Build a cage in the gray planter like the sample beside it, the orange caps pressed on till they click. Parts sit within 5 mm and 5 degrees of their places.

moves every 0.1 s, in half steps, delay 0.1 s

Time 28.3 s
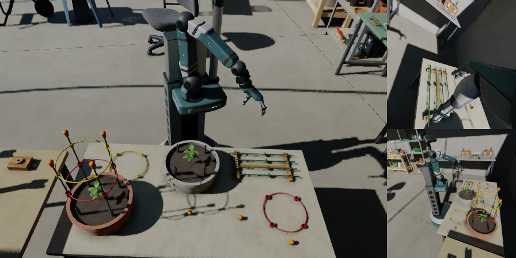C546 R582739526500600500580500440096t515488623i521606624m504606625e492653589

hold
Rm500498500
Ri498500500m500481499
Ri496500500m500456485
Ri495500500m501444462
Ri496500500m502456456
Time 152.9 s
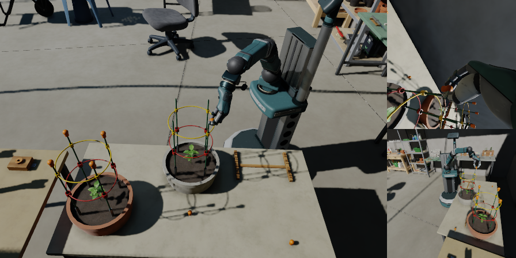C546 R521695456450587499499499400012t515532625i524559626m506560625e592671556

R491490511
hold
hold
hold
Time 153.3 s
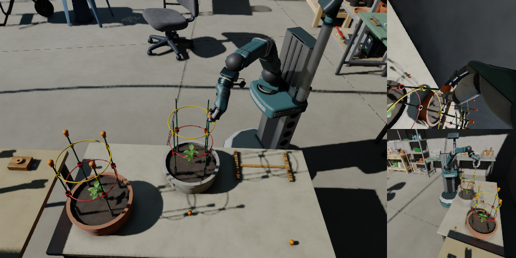C546 R520693458450587500498499400012t515532625i524559626m506560625e591671557

hold
R496508502
R494514502
R496516502
R500512502502500500500
R500506502
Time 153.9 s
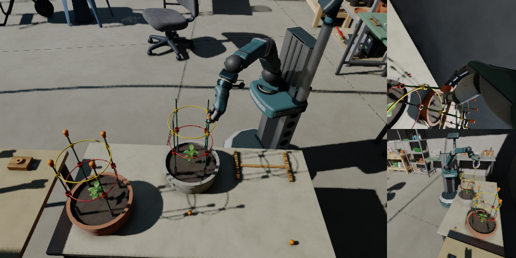C546 R519695458450587500498499400012t515532625i524559626m506560625e591670558

R500504500500500500500
hold
hold
hold
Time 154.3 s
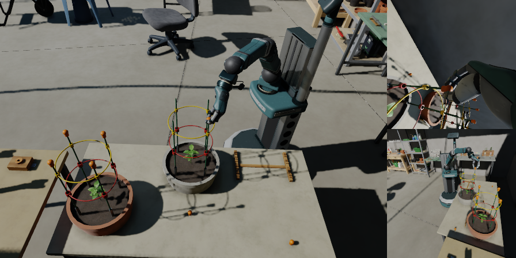C546 R519696458450587501498500400012t515532625i524559626m506560625e591670558

hold
R500504502t501518494i498489496
R500510502t501519494
R500510500
R500508500
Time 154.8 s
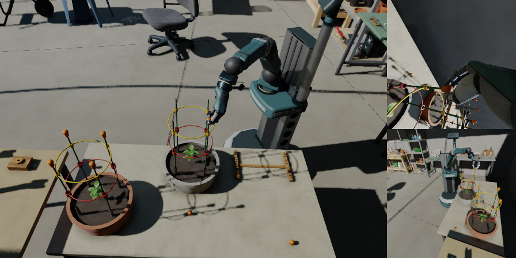C546 R519698458450587501498500400012t514533624i524559626m506560625e591670558

R500506500
R500504500
hold
R498502500t504519494i498489496m500492497
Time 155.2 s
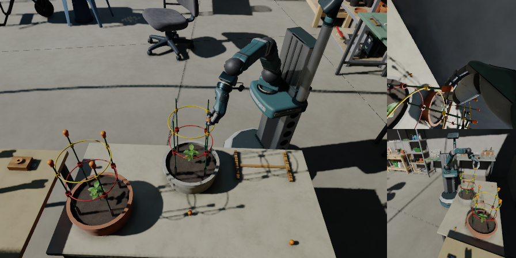C546 R519698458450587501498500400012t513533624i524559626m506561625e591669558

R498496500
R500488500
R500486500
R500488502
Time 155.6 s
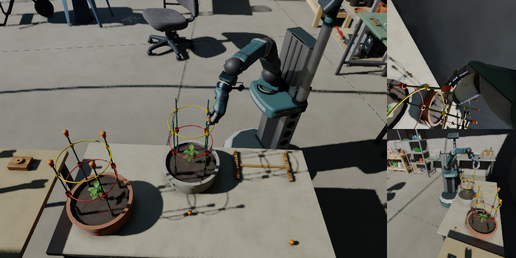C546 R519697458450587501498500400012t514533625i525558626m507560625e591670558

R500494502
hold
hold
R500504500
R500510500t503514496i498492497m499494498
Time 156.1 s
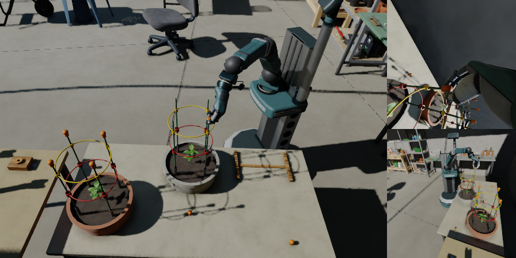C546 R519697458450587501498500400012t514533625i525559626m507560625e591670558

R500508502t501505499i499497499m500498499
R500502502t500499500i500501500m500501500
Rt500497500i500503500m500503500
Rt500495500i500505500m500505500
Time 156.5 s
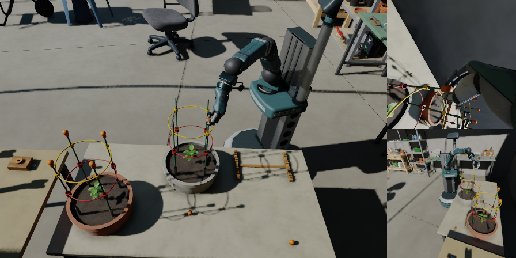C546 R519698458450587501498500400015t514531625i525560626m507562625e591670558

Rt500490499i499512499m500511499
Rt501493499m500508500
Ri499506499m500504500
Rt501500500i500501500
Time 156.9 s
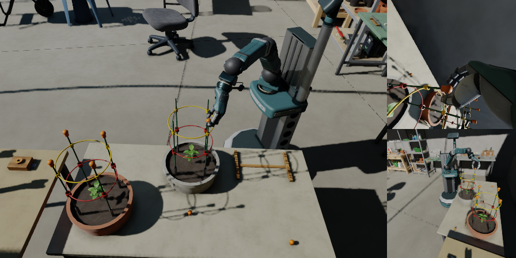C546 R519698458450587501498500400033t515523624i524571625m507571625e591670558

hold
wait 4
R502500500
hold
hold
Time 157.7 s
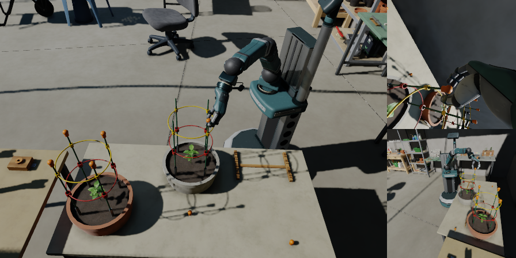C546 R519698458450587501498500400032t515523624i524571625m507570625e591670558

hold
R514476499500498500500
R530452500500496500500
R546444498500494500500
R556460491500492500500t500499500i500501500m499501500
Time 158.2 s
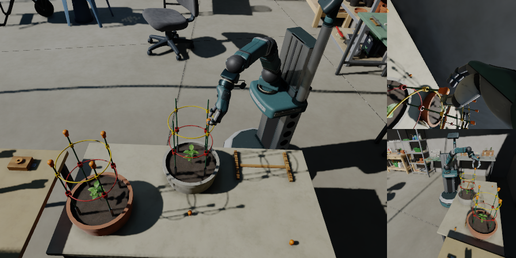C546 R522694458450587500499500400032t515523624i524571625m507570625e592669558

R569500476500488500500
R580538468500484500500
R584566461500484500500
R582576460500484500500
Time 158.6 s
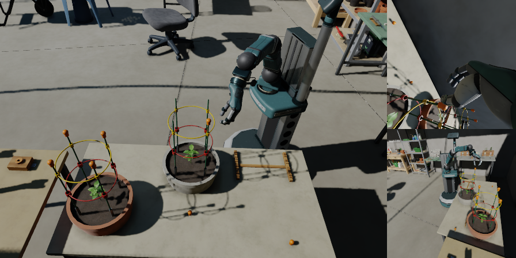C546 R535692454450587496507500400033t515523624i524571625m506571625e598666560

R580580460500484500500
R580580462500484500500
R578582462500486500500
R576584462500486500500
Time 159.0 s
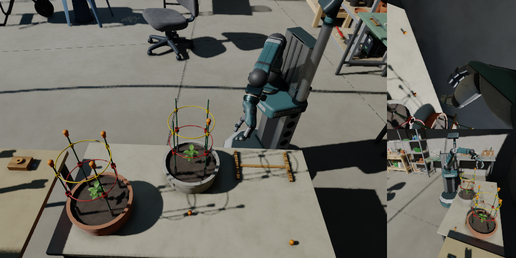C546 R551708446450586491518500402034t515523624i524572625m506571625e603665560

R574584460500486500500
R576584460498486500500
R576584462498486500500
R574584462500486500500
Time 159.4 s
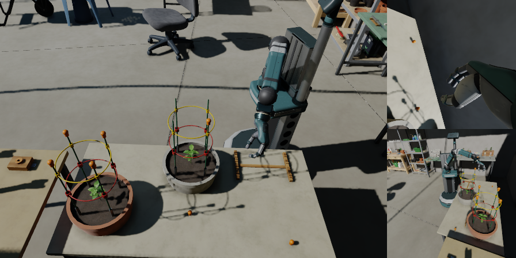C546 R565725437451586486528500404034t515523624i524572625m506571625e606667555

R574584462500486500500
R574586462500486500500
R574586462500486502500
R572584462500486502500
